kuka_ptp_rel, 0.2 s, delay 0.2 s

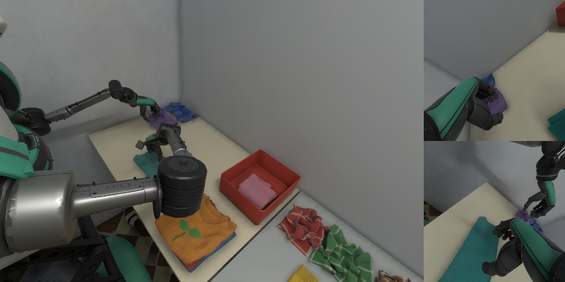R joints 81 21 -102 87 99 -38 -34, 430 88 92, 1 2 -100, -1 100 2, 67, tips 15 6 124, 21 87 125, 4 88 125, -13 89 122, -28 90 109. L joints 12 36 -7 112 25 -68 20, 525 288 140, 14 0 -99, -99 -1 -14, 31, tips 15 -24 124, 21 -70 125, 4 -69 125, -12 -70 121, -27 -73 109. Torso joints 310. Base. Camera 166 -516 707, 54 55 -63, 76 -65 8

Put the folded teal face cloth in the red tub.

R: PTP_REL {A1 -2.16, A2 -1.27, A3 -0.05, A4 -2.40, A5 -0.48, A6 0.85, A7 -1.42}
R: GRIP(67.4)
L: PTP_REL {A1 -0.01, A2 0.00, A3 -0.01, A4 0.06, A5 -0.04, A6 -0.03, A7 0.03}
L: GRIP(30.4)
